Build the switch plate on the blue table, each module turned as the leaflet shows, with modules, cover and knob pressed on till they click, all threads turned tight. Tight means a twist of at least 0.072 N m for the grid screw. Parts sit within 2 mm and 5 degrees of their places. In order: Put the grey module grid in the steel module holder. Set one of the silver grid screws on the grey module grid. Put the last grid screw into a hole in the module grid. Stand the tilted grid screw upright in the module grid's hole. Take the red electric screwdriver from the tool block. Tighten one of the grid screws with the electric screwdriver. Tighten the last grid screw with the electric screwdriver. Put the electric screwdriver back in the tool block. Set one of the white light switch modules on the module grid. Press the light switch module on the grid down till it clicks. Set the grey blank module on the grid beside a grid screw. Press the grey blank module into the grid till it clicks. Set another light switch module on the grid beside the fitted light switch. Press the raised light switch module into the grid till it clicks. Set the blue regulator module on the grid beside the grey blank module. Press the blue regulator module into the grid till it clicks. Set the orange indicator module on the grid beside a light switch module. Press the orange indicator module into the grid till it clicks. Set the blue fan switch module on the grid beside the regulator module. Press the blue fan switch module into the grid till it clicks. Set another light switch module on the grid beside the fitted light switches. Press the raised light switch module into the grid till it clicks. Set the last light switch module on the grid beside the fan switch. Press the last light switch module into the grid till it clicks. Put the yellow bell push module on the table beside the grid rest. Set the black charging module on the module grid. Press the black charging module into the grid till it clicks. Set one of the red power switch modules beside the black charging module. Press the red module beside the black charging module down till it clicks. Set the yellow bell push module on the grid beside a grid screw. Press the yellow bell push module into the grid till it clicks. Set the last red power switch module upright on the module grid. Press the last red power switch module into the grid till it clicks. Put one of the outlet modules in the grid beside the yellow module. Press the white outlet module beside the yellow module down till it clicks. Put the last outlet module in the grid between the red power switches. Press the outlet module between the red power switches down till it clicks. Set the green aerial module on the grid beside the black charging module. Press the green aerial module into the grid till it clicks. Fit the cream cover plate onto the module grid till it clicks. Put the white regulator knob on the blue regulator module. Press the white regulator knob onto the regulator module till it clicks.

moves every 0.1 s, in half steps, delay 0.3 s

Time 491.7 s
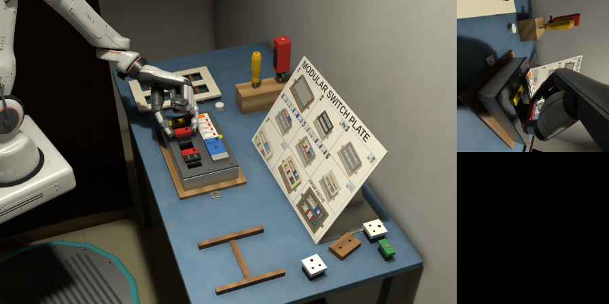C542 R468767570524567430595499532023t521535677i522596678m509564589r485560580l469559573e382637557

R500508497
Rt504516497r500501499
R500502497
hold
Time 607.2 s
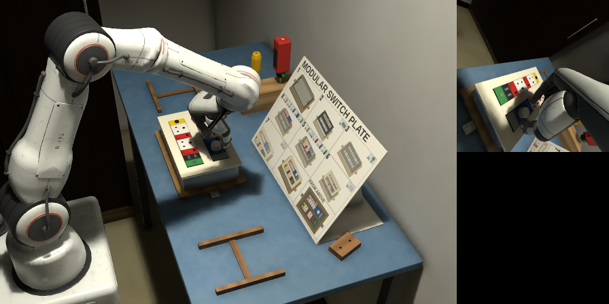C542 R493760553518597516430501571026t522533677i522600678m509561605r486558593l470555584e436639474

R510510490496502499500
R501506496
hold
hold
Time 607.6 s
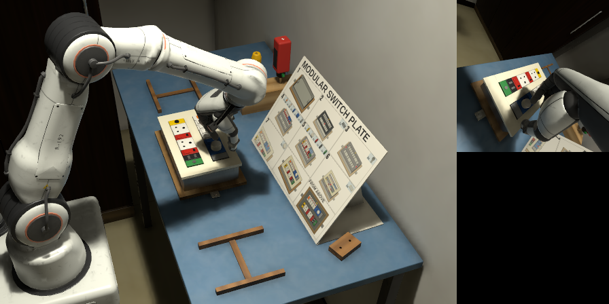C542 R498760548520598510431507572026t522533677i522600678m509561605r486557593l470555584e437640474

R498502499
R498508499
R498510499
R498510499
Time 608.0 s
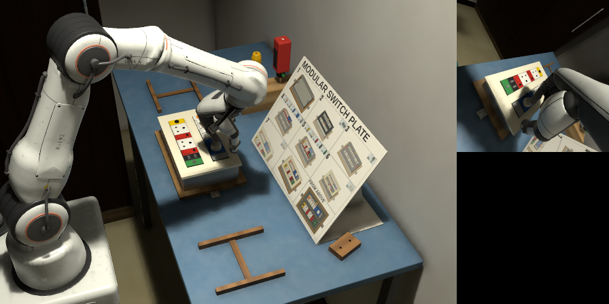C542 R498761548520598509431507572026t522533677i522600678m509561605r486557593l470555584e437640475

R500512497
R501516496i499500501
R501516496
hold
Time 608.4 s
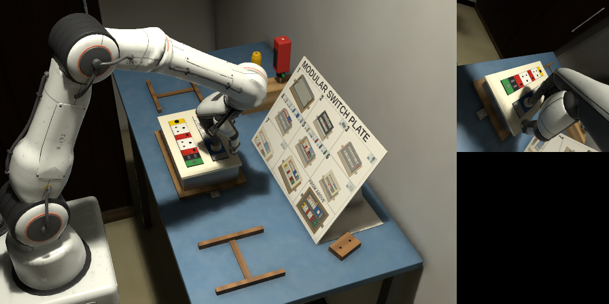C542 R498762549519598510431506572026t522533677i522599677m509561605r486557593l470555584e438641475

Ri500502501
hold
R502512497t500497500i500505501
R502500497t500492500i500512501
R501484498t500487500i500520501
R498468499497500498500t500483500i500527499
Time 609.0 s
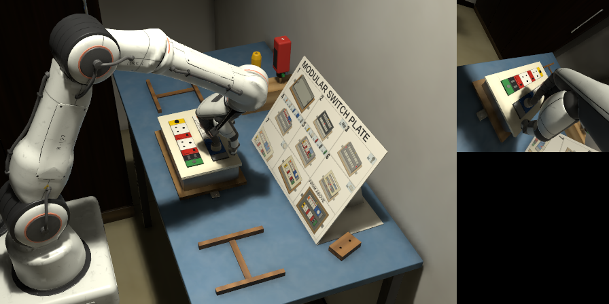C542 R497762549518598511431505572025t522533677i521598678m509561605r486557593l470555584e439641475

R497458498i500514499
R485460494i500503499
R469462488i500496500
R441446479
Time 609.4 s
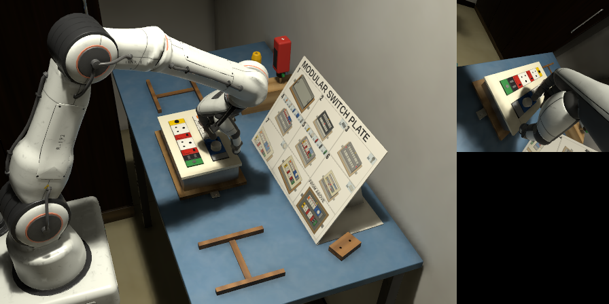C542 R498758548519598509431507572052t521518677i521622678m509562605r486557593l470555584e436639474

R421428472
R412418468
R415422470
R435440477
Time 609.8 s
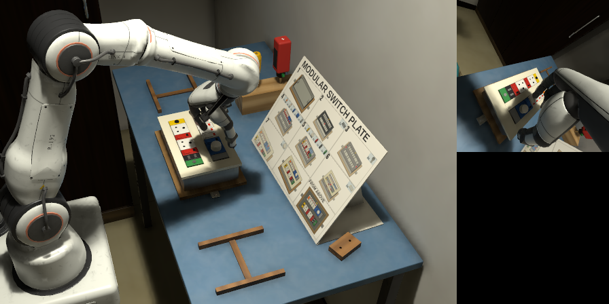C542 R489748546520598509431507572056t521513677i521620678m509562605r486557593l470555584e423634466

R459464485
R480484493
R495494496
hold
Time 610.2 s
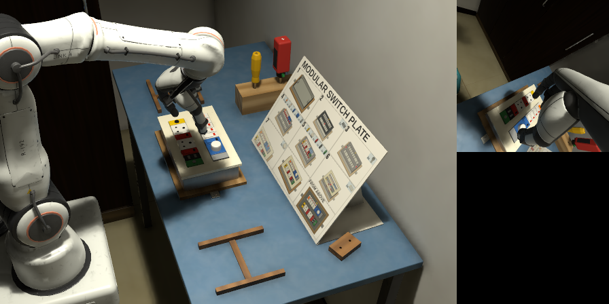C542 R473733540521597510431508572056t522513677i521620678m509562605r486557593l470555584e407631456

hold
hold
hold
hold
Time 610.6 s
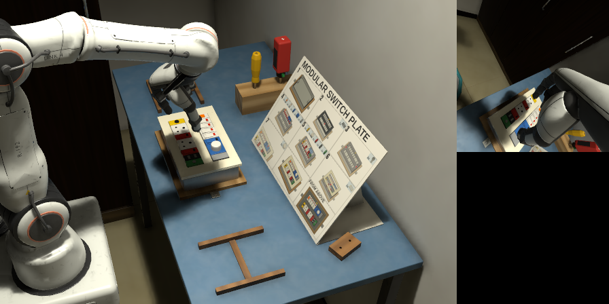C542 R472732540520598509431507572056t522513677i521620678m509562605r486557593l470555584e407631456

hold
hold
hold
hold
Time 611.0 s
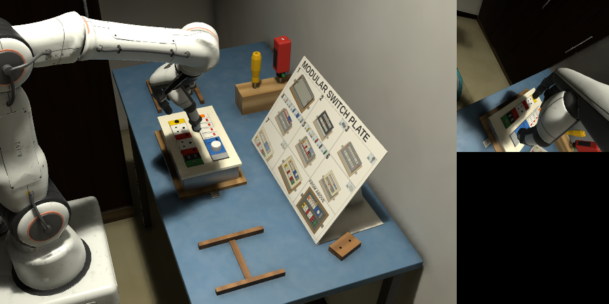C542 R472732540520598509431507572056t522513677i521620678m509562605r486557593l470555584e407631456

hold
hold
hold
hold
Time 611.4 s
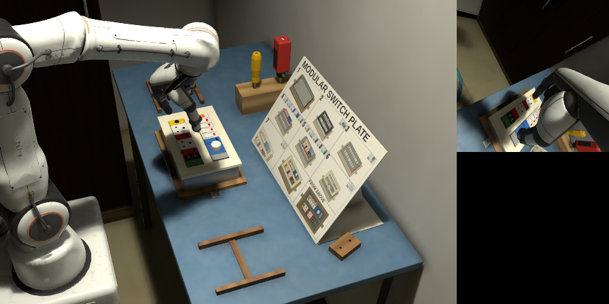C542 R472732540520598509431507572056t522513677i521620678m509562605r486557593l470555584e407631456

done
